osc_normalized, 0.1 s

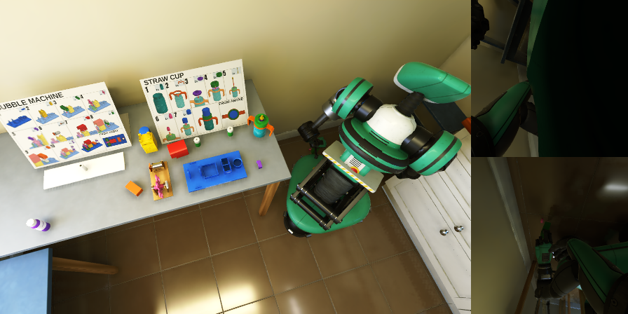R 366 165 356, -46 88 -10, -5 -14 -99, 81, tips 15 -1 124, 21 95 125, 4 95 125, -13 95 122, -27 93 108. L 305 257 141, 20 28 -94, -80 60 1, 33, tips 15 -23 124, 23 -71 125, 6 -71 125, -10 -43 56, -22 -42 51. Base. Camera -786 38 1849, 31 31 -90, 71 -71 0

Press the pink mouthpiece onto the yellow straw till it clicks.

[0.000, 0.000, 0.000, 0.000, 0.000, 0.000, -0.70, 0.000, 0.000, 0.000, 0.000, 0.000, 0.000, 0.000, 0.000, 0.000, 0.000, 0.000, 0.000, 0.000, 0.000, 0.000, -0.003, -0.002, -0.033, 0.000, 0.000, 0.000, 0.63, 0.000, 0.000, 0.000, 0.000, 0.000, 0.000, 0.000, 0.000, 0.000, 0.000, 0.000, 0.000, 0.000, 0.000, 0.000, 0.000, 0.000, 0.000]
